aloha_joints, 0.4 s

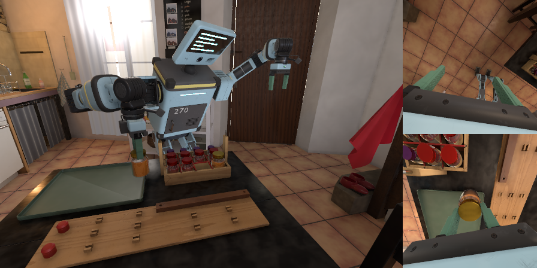R joints 124 67 -80 97 -88 101 -55, 507 -419 911, -2 -1 -100, 100 -8 -2, 47. L joints 6 127 44 98 124 -96 32, 465 367 1080, 0 0 -100, 0 -100 0, 110. Torso joints 324. Base. Camera 1091 -543 1172, -79 51 -33, 55 84 -1
[0.104, 2.211, 0.773, 1.712, 2.160, -1.674, 0.557, 1.00, 2.156, 1.167, -1.404, 1.702, -1.536, 1.769, -0.957, 0.43, 0.324, 0.000, 0.000, 0.000]

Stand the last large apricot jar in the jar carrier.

[0.103, 2.209, 0.772, 1.714, 2.160, -1.673, 0.558, 1.00, 2.210, 0.914, -1.397, 1.706, -1.493, 1.807, -0.929, 0.34, 0.324, 0.000, 0.000, 0.000]
